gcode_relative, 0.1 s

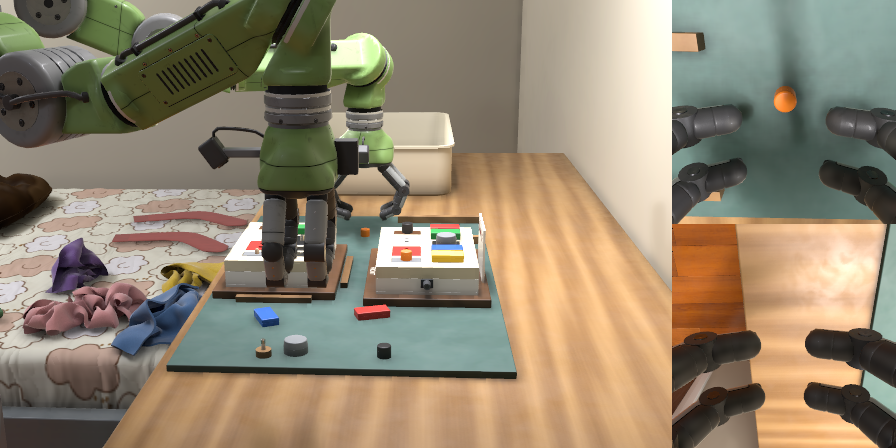R 471 -376 149, 0 0 -100, 4 100 0, 24, tips 18 -20 130, 18 20 130, -18 20 131, -18 -20 131. L 520 274 34, 0 0 -100, -100 5 0, 45, tips 18 30 131, 18 -31 130, -18 -30 131, -18 30 130. Base. Camera 544 -1186 430, -5 96 -27, 100 5 -2

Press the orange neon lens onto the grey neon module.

T1 G91 G1 X0.0 Y0.0 Z0.0 A0.0 B0.0 C0.0 S23.7
T2 G91 G1 X0.0 Y0.0 Z0.0 A0.0 B0.0 C0.0 S45.5
